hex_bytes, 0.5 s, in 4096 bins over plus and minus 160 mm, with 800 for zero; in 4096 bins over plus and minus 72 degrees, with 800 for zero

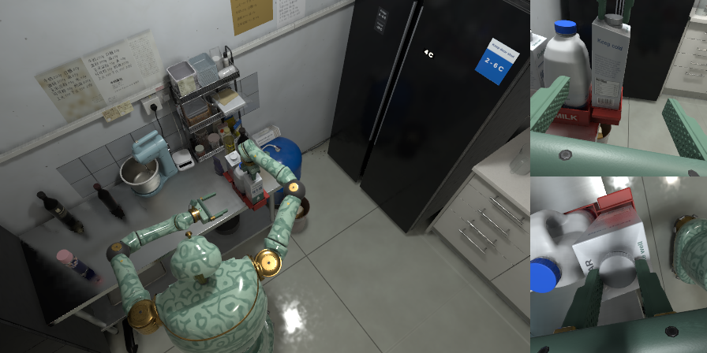R -118 1493 988, 1 100 1, 51 0 -86, 35. L -272 1524 852, 79 21 58, 58 10 -81, 96. Base. Camera 1771, -3 84 55, 100 3 0

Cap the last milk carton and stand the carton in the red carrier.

80A8097A7800800800FFF8008008008008008001FD800800800
